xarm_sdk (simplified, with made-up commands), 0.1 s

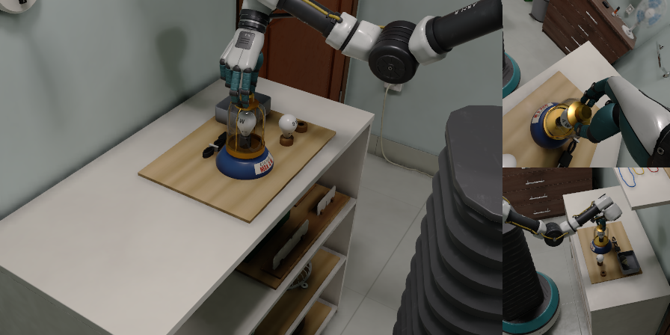R 528 -312 186, 0 0 -100, 18 98 0, 38, tips 15 20 124, 24 73 126, 6 73 125, -10 40 66, -22 39 60. Base. Camera 326 796 803, 13 -80 -58, -98 -19 3
arm.set_servo_cartesian([528.2, -312.2, 185.9, 180.0, 0.2, 169.5])
arm.set_gripper_position(334)
arm.move_thumb(15.0, 20.4, 124.2)
arm.move_index(23.6, 73.2, 125.7)
arm.move_middle(5.8, 73.0, 125.0)
arm.move_ring(-10.1, 40.3, 65.8)
arm.move_little(-21.6, 38.7, 59.6)
base.move(0.0, 0.0, 0.0)

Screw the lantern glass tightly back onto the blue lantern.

arm.set_servo_cartesian([529.0, -311.7, 186.8, 180.1, 0.1, 180.3])
arm.move_thumb(14.9, 20.0, 124.2)
arm.move_index(23.1, 73.8, 125.7)
arm.move_middle(5.8, 72.9, 125.0)
arm.move_ring(-10.2, 40.2, 65.6)
arm.move_little(-21.4, 38.7, 59.7)
